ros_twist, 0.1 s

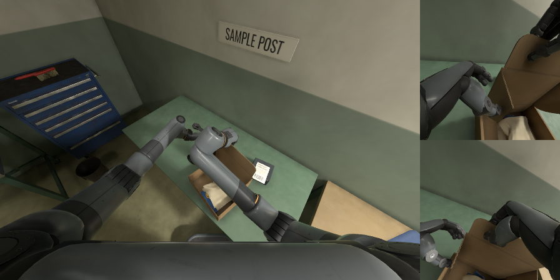R 520 -66 312, 23 4 -97, 60 -79 11, 0, tips 17 38 123, 24 52 125, 6 53 124, -13 52 121. L 554 -9 203, -59 -55 -59, -70 71 3, 62, tips 17 -6 123, 27 -84 125, 6 -84 124, -16 -84 121. Base. Head 0 52. Camera 126 0 835, 61 0 -79, 0 -100 0

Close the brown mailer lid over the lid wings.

right_twist: {linear: {x: 0.000, y: 0.000, z: 0.000}, angular: {x: 0.00, y: 0.00, z: 0.00}}
right_gripper: {position: 0.000}
right_thumb: {thumb_x: 0.000, thumb_y: 0.000, thumb_z: 0.000}
right_index: {index_x: 0.000, index_y: 0.000, index_z: 0.000}
right_middle: {middle_x: 0.000, middle_y: 0.000, middle_z: 0.000}
right_ring: {ring_x: 0.000, ring_y: 0.000, ring_z: 0.000}
left_twist: {linear: {x: 0.044, y: 0.017, z: -0.002}, angular: {x: 0.00, y: 0.00, z: 0.00}}
left_gripper: {position: 0.061}
left_thumb: {thumb_x: 0.000, thumb_y: -0.033, thumb_z: -0.006}
left_index: {index_x: 0.000, index_y: 0.000, index_z: 0.000}
left_middle: {middle_x: 0.000, middle_y: 0.000, middle_z: 0.000}
left_ring: {ring_x: 0.000, ring_y: 0.000, ring_z: 0.000}
cmd_vel: {linear: {x: 0.000, y: 0.000}, angular: {z: 0.00}}
head: {pan: 0.00, tilt: 0.00}
